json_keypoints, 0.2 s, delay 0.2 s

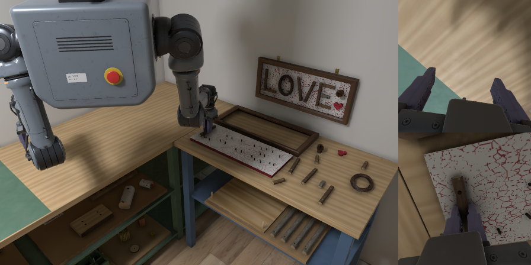R 502 -357 34, 0 0 -100, -71 -70 -1, 14. L 286 390 130, 0 0 -100, -14 -99 0, 94. Base. Camera -892 -227 869, 85 -5 -52, -7 -100 -2
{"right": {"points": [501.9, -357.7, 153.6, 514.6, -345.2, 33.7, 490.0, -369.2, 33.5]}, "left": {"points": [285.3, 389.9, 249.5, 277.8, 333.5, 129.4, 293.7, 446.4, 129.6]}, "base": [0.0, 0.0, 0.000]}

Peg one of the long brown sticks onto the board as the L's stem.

{"right": {"points": [502.3, -356.7, 149.9, 518.3, -341.7, 29.8, 486.6, -372.7, 29.9]}, "left": {"points": [285.2, 389.9, 249.5, 277.7, 333.6, 129.4, 293.5, 446.5, 129.6]}}
